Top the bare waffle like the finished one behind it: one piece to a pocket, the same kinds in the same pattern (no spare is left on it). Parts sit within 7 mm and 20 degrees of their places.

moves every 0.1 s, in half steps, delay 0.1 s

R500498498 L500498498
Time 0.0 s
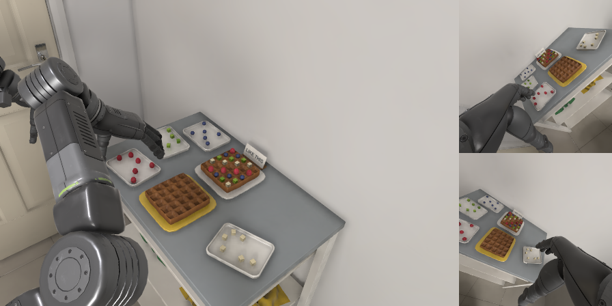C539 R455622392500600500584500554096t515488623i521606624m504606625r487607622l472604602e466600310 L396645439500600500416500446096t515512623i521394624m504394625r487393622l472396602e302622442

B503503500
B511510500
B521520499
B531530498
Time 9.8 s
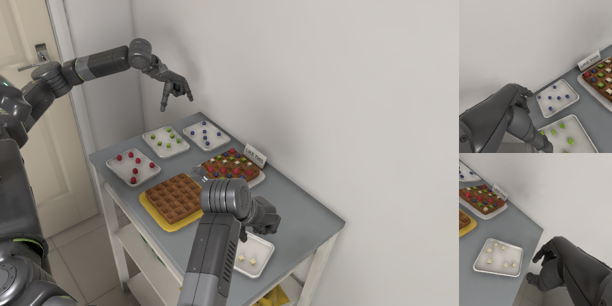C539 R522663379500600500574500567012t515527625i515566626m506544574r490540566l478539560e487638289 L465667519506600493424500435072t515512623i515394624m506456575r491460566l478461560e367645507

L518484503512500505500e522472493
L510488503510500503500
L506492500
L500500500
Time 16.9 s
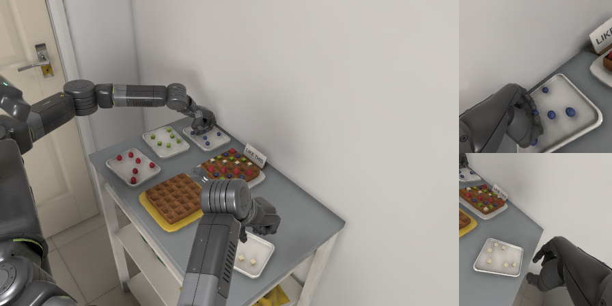C539 R522663379499600500574500567012t515527625i515566626m506544574r490540566l478539560e487638288 L488706530502600503424504436002t517466606i518441608m506457570r490459562l479460556e390656501

L498482492
L494462470
L491448444
L490444418
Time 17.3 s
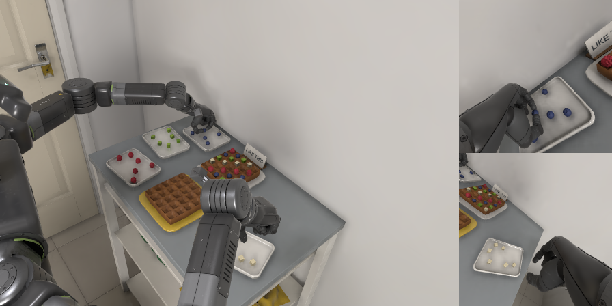C539 R522663379499600500574500567012t515527625i515566626m506544574r490540566l478539560e487638288 L488701526503600503424504436002t517466606i518441608m506457569r490459562l479460556e389654502

L487452405
L487468399e500482500
L486486397e506488498
L486496397e514494495
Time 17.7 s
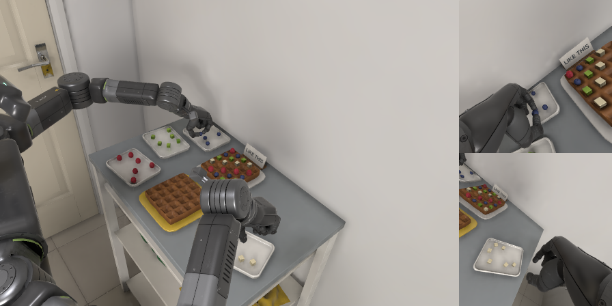C539 R522663379499600500574500567012t515527625i515566626m506544574r490540566l478539560e487638288 L485693506503600503424504435002t517466606i518441608m506457569r490459562l479460556e386650503

L487500399e520500493
L487498399e524498491
L484498397e527498489
L485500399e535498484
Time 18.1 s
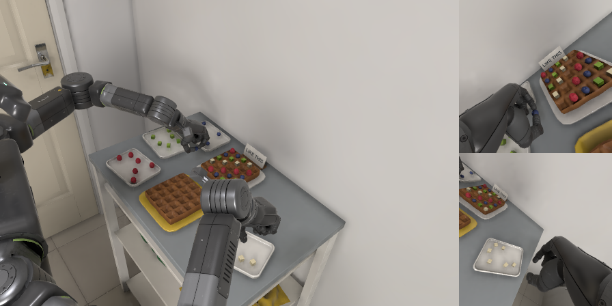C539 R522663379499600500574500567012t515527625i515566626m506544574r490540566l478539560e487638288 L483693484503600503424504435002t517466606i518441608m506457569r490459562l479460556e390650501

L487502401
L487510403
L487518409
L488518435
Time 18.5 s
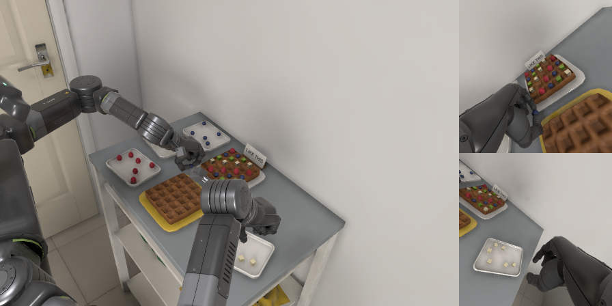C539 R522663379499600500574500567012t515527625i515566626m506544574r490540566l478539560e487638288 L480695464503600503424504436002t517466606i518441608m506457569r490459562l479460556e397650498

L492512460
L495504484
hold
L498498500
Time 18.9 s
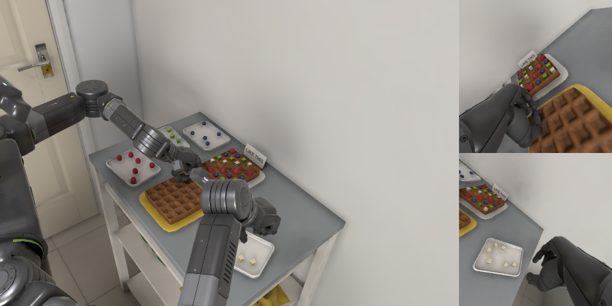C539 R522663379499600500574500567012t515527625i515566626m506544574r490540566l478539560e487638289 L479697456502600503424504436002t517466606i518441608m506457569r490459562l479460556e402652495

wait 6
L498498502
hold
hold
hold
L496504500
L496510498
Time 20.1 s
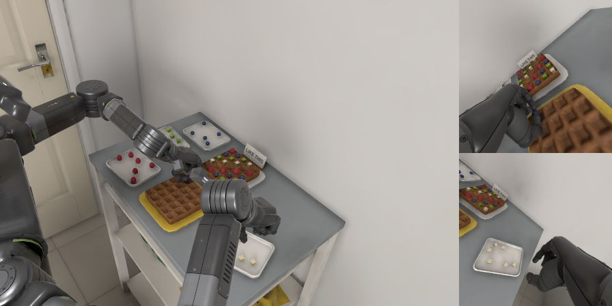C539 R522663379499600500574500567012t515527625i515566626m506544574r490540566l478539560e487638288 L480697456502600503424504436002t517466606i518441608m506457569r490459562l479460556e402652495

L496510498
L496506500
hold
L498500502
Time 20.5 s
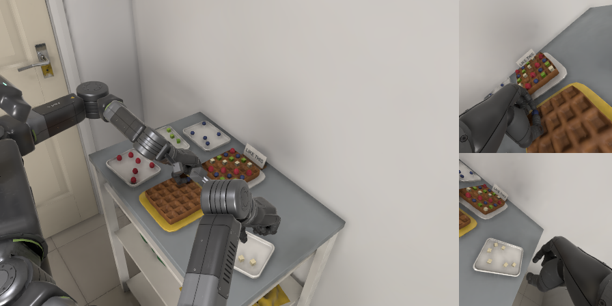C539 R522663379499600500574500567012t515527625i515566626m506544574r490540566l478539560e487638288 L479699456502600503424504436002t517466606i518441608m506457569r490459562l479460556e402653495

hold
hold
L496500498
Lt500499500i500501500
Lt500501500i500499500
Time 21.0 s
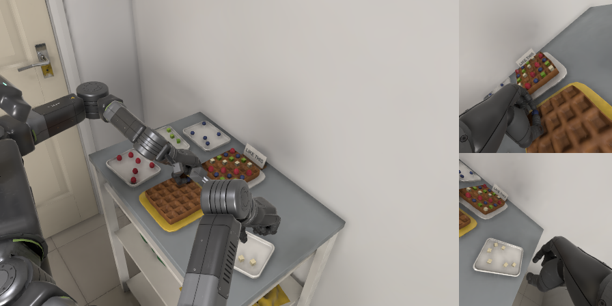C539 R522663379499600500574500567012t515527625i515566626m506544574r490540566l478539560e487638288 L479700456502600503424504436002t517466606i518441608m506457569r490459562l479460556e402653495

Lt500502500i500498500
L498494500t500503500i500498500
L498488502t500503500i500497500e502488500
L501480512500504500500i499496500m500500501r500500501l500500501
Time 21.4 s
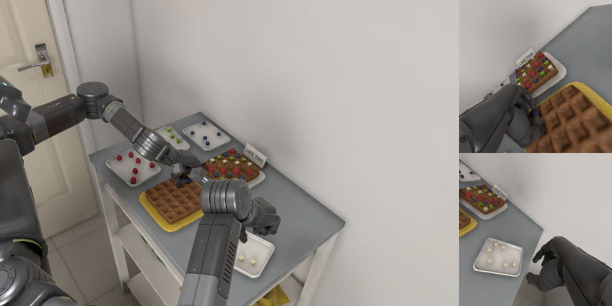C539 R522663379499600500574500567012t515527625i515566626m506544574r490540566l478539560e487638288 L479700456502600503424504436005t517468606i518440608m506457569r490459562l479460556e402653495

L501478526500508500500m500500503r500500502l500500502
L507482556498514500500m500500504
L510490584498520502500r500500502
L513496599498522502500m500500502r500500502l500501501
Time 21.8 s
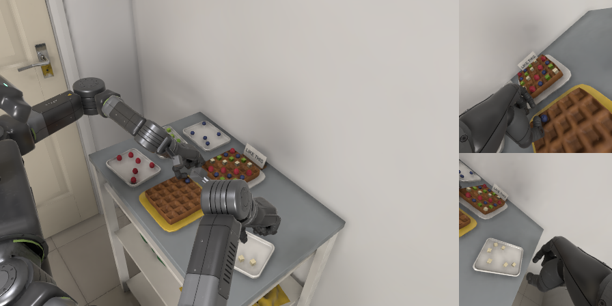C539 R522663378499600500574500567012t515527625i515566626m506544574r490540566l478539560e487638289 L480696461502600503420503440009t517470606i517436608m506457572r490459564l479460558e398651497

L514498603500522502500
L515498601500522500500l500501501e461496516
L515496599498522500500l500500501
L515496601498522500500
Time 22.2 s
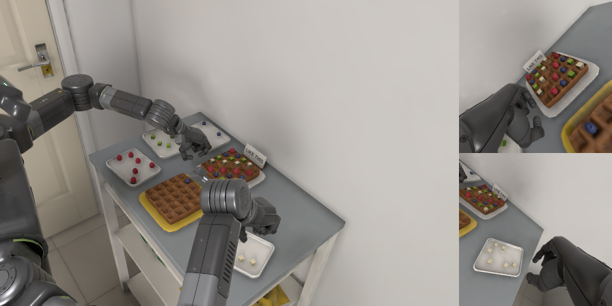C539 R522663379499600500574500567012t515527625i515566626m506544574r490540566l478539560e487638288 L484696482500600501411501454009t517470606i517435608m506457574r490459565l478461559e388651502

L513500601500522502500
L514502603500522502500
L513506599500522500500
L513516591500522500500
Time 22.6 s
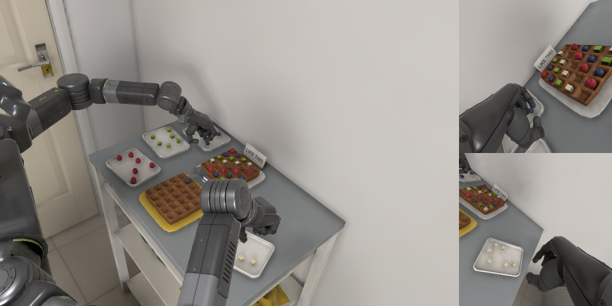C539 R522663379500600500574500567012t515527625i515566626m506544574r490540566l478539560e487638288 L487696504499600500405499468009t517470606i517435608m506457574r490459566l478461559e386652503

L510526576500520500500
L506522546502512500500
L503516520502506500500
hold
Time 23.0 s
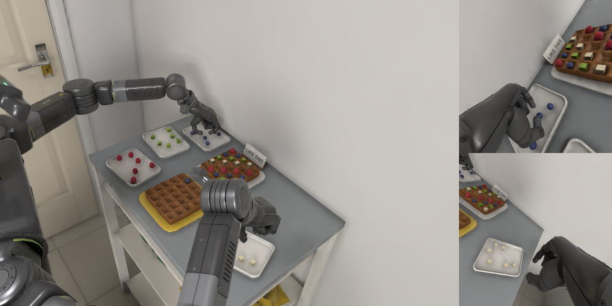C539 R522663379499600500574500567012t515527625i515566626m506544574r490540566l478539560e487638288 L490701520498600499402498481009t517470606i517435608m506457574r490459566l478461559e390655501

hold
hold
hold
hold
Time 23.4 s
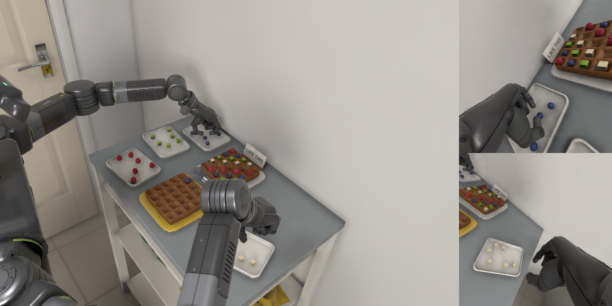C539 R522663379500600500574500567012t515527625i515566626m506544574r490540566l478539560e487638288 L490701520498600500402498482009t517470606i517435608m506457574r490459566l478461559e390655501

L498498500
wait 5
L498498498
hold
hold
hold
L496508498
L496518496
L496518496
L498512498
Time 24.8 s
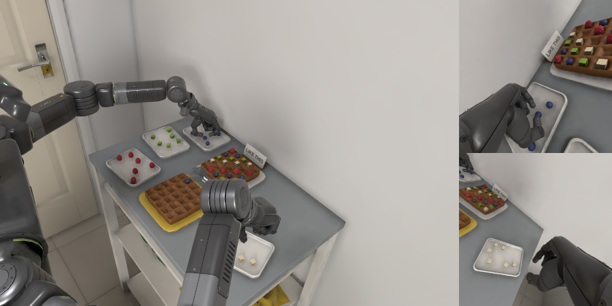C539 R522663379499600500574500567012t515527625i515566626m506544574r490540566l478539560e487638288 L490704520498600500402498482009t517470606i517435608m506457574r490459566l478461559e390656501

hold
L498500498
hold
hold
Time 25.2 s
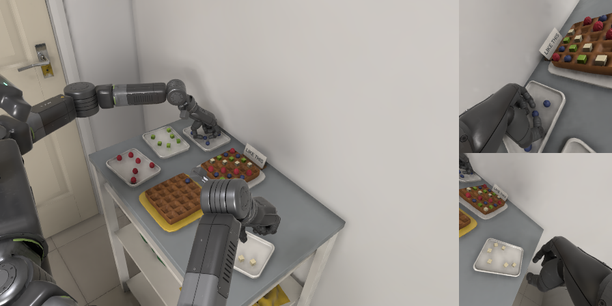C539 R522663379499600500574500567012t515527625i515566626m506544574r490540566l478539560e487638288 L490705519498600500402498482009t517470606i517435608m506457574r490459566l478461559e390657501

L498500500t500497500i500503500
Lt500495500i501505500
Li501506500
Li501506499
Lt500500501i500501499
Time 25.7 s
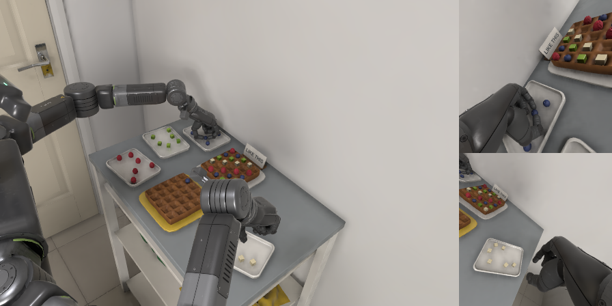C539 R522663379499600500574500567012t515527625i515566626m506544574r490540566l478539560e487638288 L490706520498600500402498482003t517466606i518440608m506457574r490459566l478461559e390657501

Lt500501499i500502499m500500499l501500499
Li500501499m500500498r500500498l501500498
Lt500499498i500503499m500500497r500500497l500500497
hold
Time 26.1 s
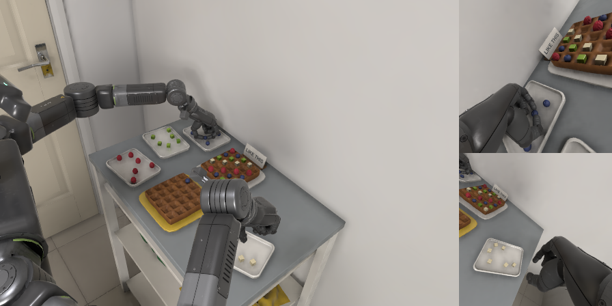C539 R522663379499600500574500567012t515527625i515566626m506544574r490540566l478539560e487638288 L490706519498600500402498482003t517467606i518441608m506457573r490459565l479461558e390657501

Lm500499498r500500498
hold
Lt500499500m500500499
L498492500
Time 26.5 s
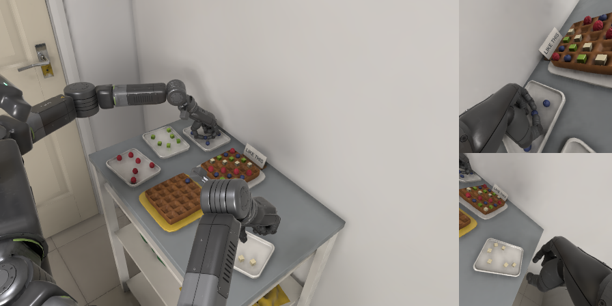C539 R522663379499600500574500567012t515527625i515566626m506544574r490540566l478539560e487638288 L490706519498600500402498482003t517466606i518441608m507456570r490459562l478461556e390657501

L498482498e504486502
L495464488
L491448474500498500500
L479444447500496498500
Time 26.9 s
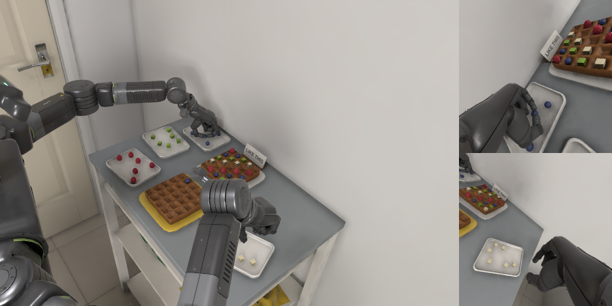C539 R522663379499600500574500567012t515527625i515566626m506544574r490540566l478539560e487638288 L490704519498600500402498482002t517466606i518442608m507456570r490459562l478461556e389655501

L472450419502494498500
L467468406502492498500
L467486402500492498500
L465498402498492498500e482492505
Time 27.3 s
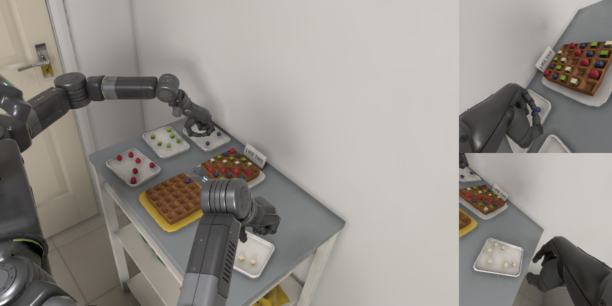C539 R522663379500600500574500567012t515527625i515566626m506544574r490540566l478539560e487638288 L485693504500600501403500478002t517466606i518442608m507456570r490459562l478461556e383651504

L467500402500494498500
L465498402500494500500
L465500400500494500500
L467500400500492498500
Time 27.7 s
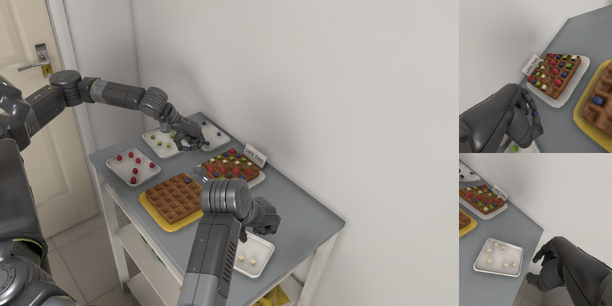C539 R522663379499600500574500567012t515527625i515566626m506544574r490540566l478539560e487638288 L479693486502600502404502473002t517466606i518442608m507456570r490459562l478461556e380650505

L467502402500492498500
L469510412498494498500e526498493
L474516427498494500500
L484516455500496500500
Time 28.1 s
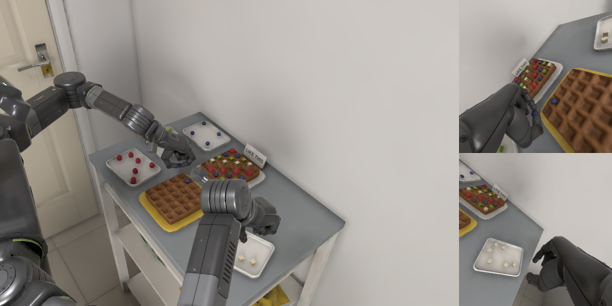C539 R522663379499600500574500567012t515527625i515566626m506544574r490540566l478539560e487638288 L471694463503600502405504468002t517466606i518442608m507456570r490459562l478461556e384650504

L491512480500498500500
L496506496
hold
hold
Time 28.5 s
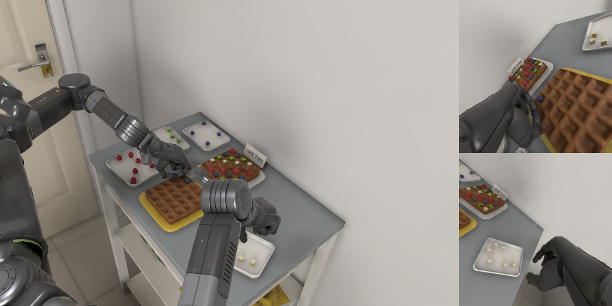C539 R522663379499600500574500567012t515527625i515566626m506544574r490540566l478539560e487638289 L469697457503600502406504465002t517466606i518442608m507456570r490459562l478461556e386651503

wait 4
L498500498
L496504496
L496508494
L496508496
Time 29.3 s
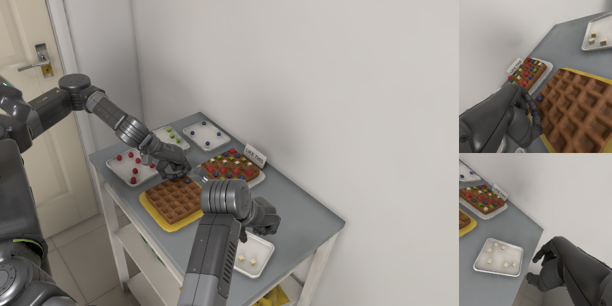C539 R522663379499600500574500567012t515527625i515566626m506544574r490540566l478539560e487638289 L469697456503600502406503466002t517466606i518442608m507456570r490459562l478461556e387652502

L498506496
L498506498
hold
hold
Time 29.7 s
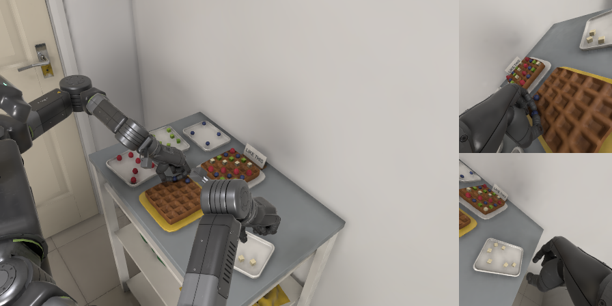C539 R522663379499600500574500567012t515527625i515566626m506544574r490540566l478539560e487638289 L469699456503600502406503466002t517466606i518442608m507456570r490459562l478461556e387653502

hold
hold
Li500501500
hold
L498500500t500501500i500499500
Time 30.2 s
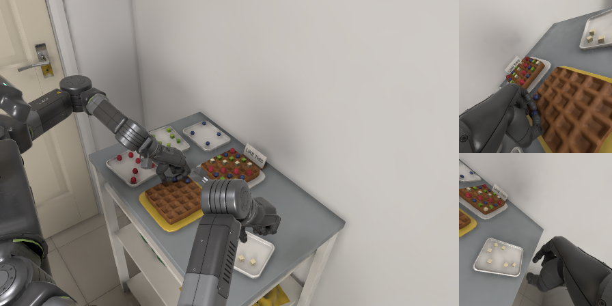C539 R522663379499600500574500567012t515527625i515566626m506544574r490540566l478539560e487638289 L469699456503600502406503466002t517466606i518441608m507456570r490459562l478461556e387653502

Lt500502500
Lt500503501i500498500
Lt500503500i500497500
Lt500501500i499497500
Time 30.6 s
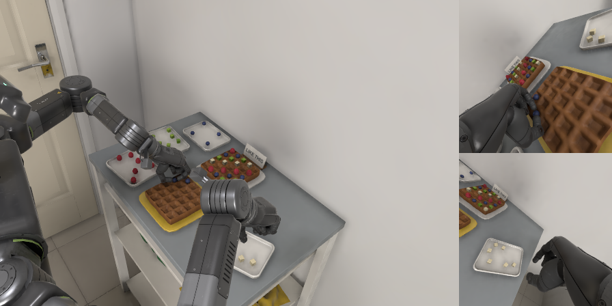C539 R522663379499600500574500567012t515527625i515566626m506544574r490540566l478539560e487638289 L469700456503600502406503466005t517469606i518440608m507456570r490459562l478461556e387653502

hold
hold
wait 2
L498494502
L500488508500504500500
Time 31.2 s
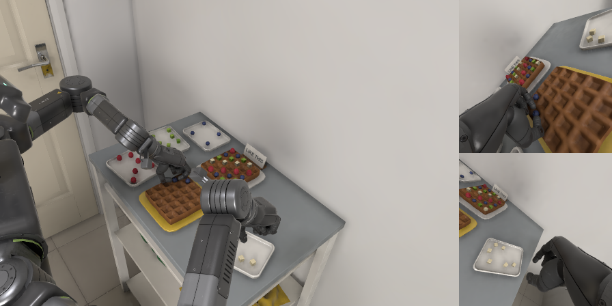C539 R522663379499600500574500567012t515527625i515566626m506544574r490540566l478539560e487638289 L469700456503600502406503466007t517469606i518438608m507456570r490459562l478461556e387653502

L509480528500512500500i500499500m500500501r500500501l500500501
L519476549500522500500m500500503r500500502l500500502
L528482571500526500500m500500504
L533490584500528498500r500500502l501500502
